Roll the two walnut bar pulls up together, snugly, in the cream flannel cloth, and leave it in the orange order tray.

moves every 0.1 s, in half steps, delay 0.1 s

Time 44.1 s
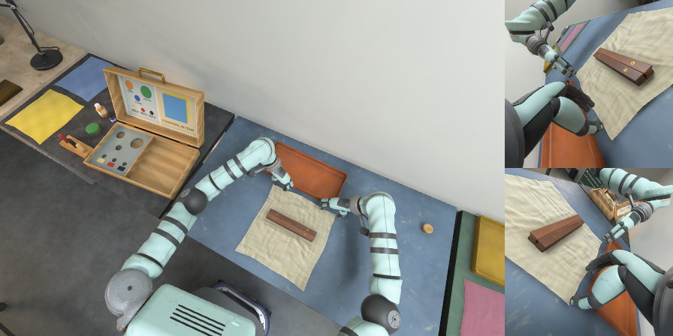C562 R572712319499600500412499548052t513507604i517572605m503572605e582677238 L525711344499600500412499548029t512481605i518440605m504440605e448684316

R496496498 L496496498
hold
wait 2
R498502498t500507500i500494500m500494500 L496504498
R496508498t500512500i500489500m500489500 L496510498
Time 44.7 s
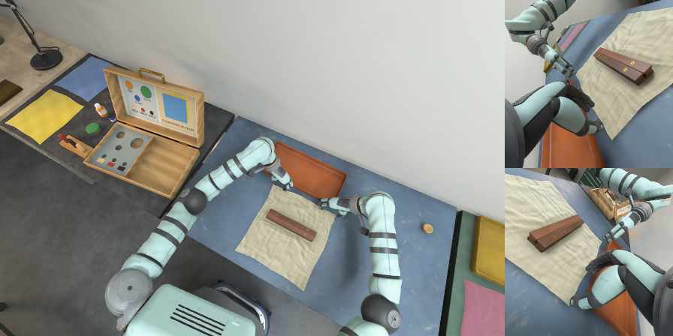C562 R571712319499600501412499548052t513507604i517571605m503572605e581677238 L525712344499600500412499548029t512481605i518440605m504440605e448685316

R496516498t500506500i500497500m500499500 L496516498
R496522498t501516498i500490499m500496499 L496522498
R494524498t500501500i500497500m500497500 L496524498
R494522498t499502500i500496500 L496522498
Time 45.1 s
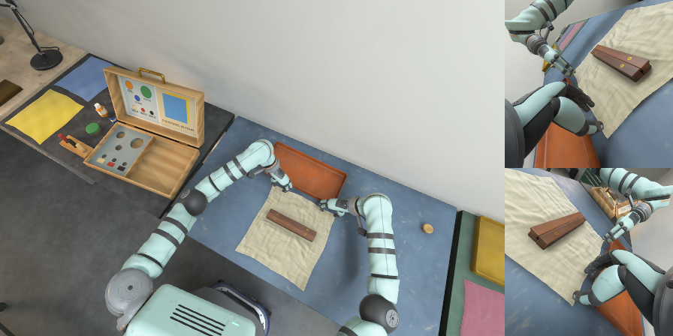C562 R571717319499600500412499548032t513519604i517562605m503565605e581680238 L525716344499600500412499548029t512481605i518440605m504440605e448687316

R496518498m500496501 L496520498
R498514498t500509499i500493499m500498500 L496516498
R498508498t500500501i501500500 L496510498
R498504498t501507499i500495499m500497499 L498506498
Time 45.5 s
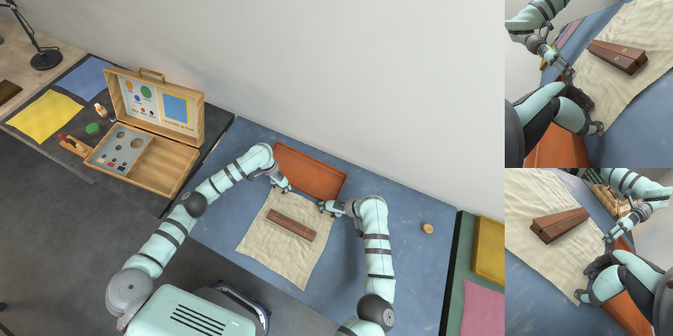C562 R570721319499600500412499548028t513520604i517559605m504561605e581682238 L525721344499600500412499548029t512481605i518440605m504440605e448689315

Rt500495501i500503501m500500501 L498504498t501500500
Rt500495501
R500502498t500493501
Rt500494501i500503500m500501500
